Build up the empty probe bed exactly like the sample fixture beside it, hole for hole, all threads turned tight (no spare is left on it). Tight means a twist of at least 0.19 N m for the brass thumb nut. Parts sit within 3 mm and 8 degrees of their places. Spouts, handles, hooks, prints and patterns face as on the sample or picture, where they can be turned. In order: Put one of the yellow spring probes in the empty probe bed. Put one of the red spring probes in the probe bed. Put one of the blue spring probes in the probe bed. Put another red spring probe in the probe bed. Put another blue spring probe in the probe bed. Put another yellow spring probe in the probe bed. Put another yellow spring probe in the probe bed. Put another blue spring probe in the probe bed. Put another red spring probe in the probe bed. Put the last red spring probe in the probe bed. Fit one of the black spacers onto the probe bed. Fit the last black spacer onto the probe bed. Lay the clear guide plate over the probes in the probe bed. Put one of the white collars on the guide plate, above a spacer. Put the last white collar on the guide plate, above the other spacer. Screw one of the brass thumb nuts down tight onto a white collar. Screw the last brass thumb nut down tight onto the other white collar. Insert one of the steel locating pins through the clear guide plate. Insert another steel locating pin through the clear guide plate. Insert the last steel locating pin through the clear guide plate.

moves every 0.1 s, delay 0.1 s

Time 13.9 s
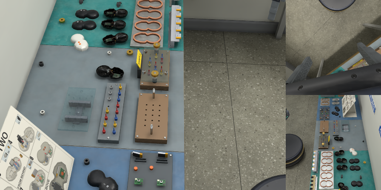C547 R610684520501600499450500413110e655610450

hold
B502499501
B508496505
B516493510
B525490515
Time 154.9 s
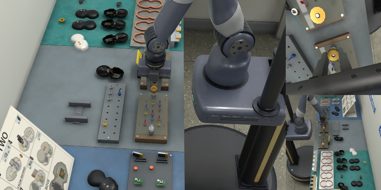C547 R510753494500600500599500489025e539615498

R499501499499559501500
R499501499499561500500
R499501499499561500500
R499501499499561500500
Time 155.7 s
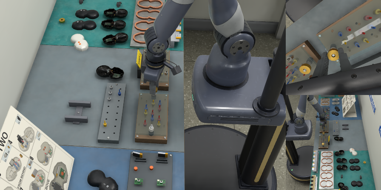C547 R510753494500600501458501409025e539615498

R499500500499559501500
R499500500499560501500
R499500500499560501500
R500500501499560501500
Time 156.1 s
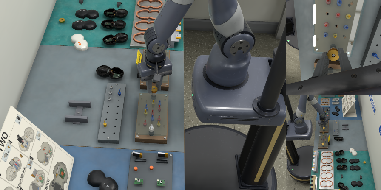C547 R510753494500600501403501476025e539615498

R500500501500559500500
R500500501500560500500
R500500500500559500500
R500500500500551500500
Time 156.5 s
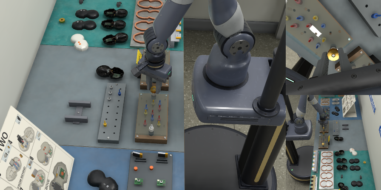C547 R509753494501600500415500552025e539615498

R500500500499540501500
R501500500499524500500
R501500500500508500500
hold
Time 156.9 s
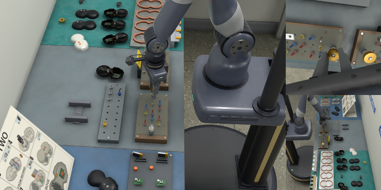C547 R509753494500600500468500595025e539615498

hold
R501500500500500500510
R501500500500500500509
hold
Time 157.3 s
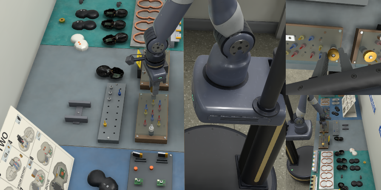C547 R509753494500600500470500595031e539615498

hold
R500500501500497500500
R500500501500483500500
R500500500500467500500
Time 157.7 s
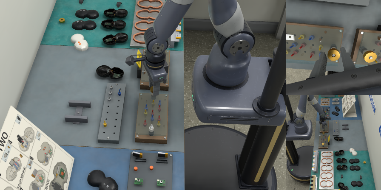C547 R509753494500600500465500594034e539615498

R500499500500454500500
R500499501500445500500
R501500501500441500500
R501500501500441500500
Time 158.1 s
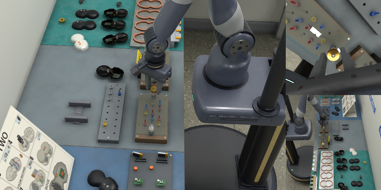C547 R509753494500600500412500547034e539615498

R500500500500440500500
R500500500500440500500
R501500501501439500500
R501499501501441501500
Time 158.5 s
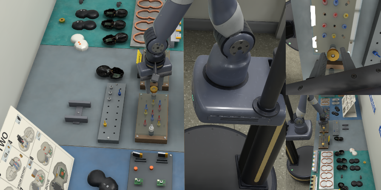C547 R509754494500600500404500471034e539615498

R500499500500440500500
R500500501500441500500
R500500501500440500500
R501500501500441500500
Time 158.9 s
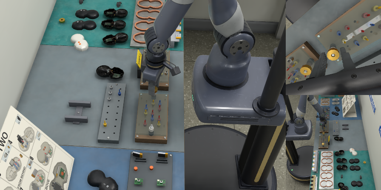C547 R509753494500600500474500404034e539615498

R500500500501441500500
R500500500501441500500
R500499500500440500500
R501499501500440500500
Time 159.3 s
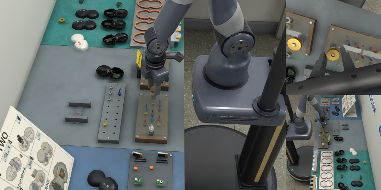C547 R509754494500600500558500419034e539615498

R501500501500440500500
R501500501500440500500
R500500501501441500500
R500499501501440501500
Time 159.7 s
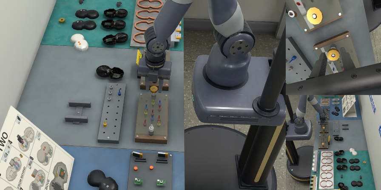C547 R510753494500600499600500495034e539615498

R500499500500440500500
R501500500500440500500
R501500501500440500500
R501500501500442500500
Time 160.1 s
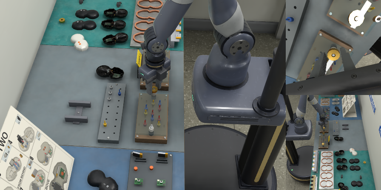C547 R510753494500600500566500575034e539615498

R500500501500450500500
R500500500500458501466
R500499500500476501500
R501499501500492500500
